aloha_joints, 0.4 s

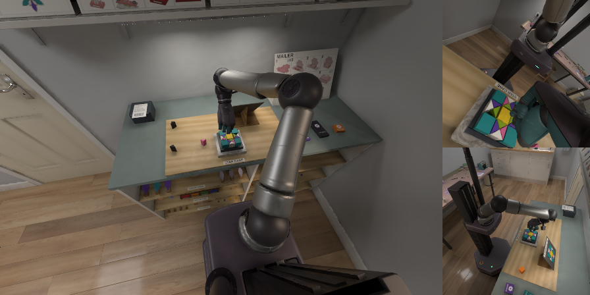R joints 27 49 49 76 -21 105 -155, 488 0 937, 0 0 -100, -100 4 0, 0, tips 21 44 80, 17 47 124, 6 44 74, -10 40 66, -22 39 60. Torso joints 612. Base. Head -12 54. Camera 14 138 1487, 57 -12 -81, -20 -98 0
[0.477, 0.855, 0.856, 1.322, -0.371, 1.832, -2.705, 0.00, 0.021, 0.044, 0.080, 0.017, 0.047, 0.124, 0.006, 0.044, 0.074, -0.010, 0.040, 0.066, -0.022, 0.039, 0.060, 0.612, 0.000, 0.000, 0.000, -0.204, 0.949]

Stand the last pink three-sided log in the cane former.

[0.415, 0.851, 0.870, 1.281, -0.337, 1.862, -2.648, 0.00, 0.021, 0.044, 0.081, 0.017, 0.049, 0.125, 0.006, 0.043, 0.075, -0.010, 0.040, 0.066, -0.022, 0.039, 0.060, 0.612, 0.000, 0.000, 0.000, -0.205, 0.949]
